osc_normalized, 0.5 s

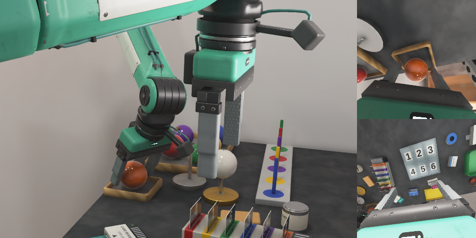R 662 7 269, 0 0 -100, 0 -100 0, 110. L 382 429 39, -37 20 -91, -49 -87 1, 80. Camera 794 -594 480, -28 92 -28, 95 30 4

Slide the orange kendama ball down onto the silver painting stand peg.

[0.000, 0.000, 0.000, 0.000, 0.000, 0.000, -1.00, -0.007, 0.005, -0.028, 0.000, 0.000, 0.000, -0.45]
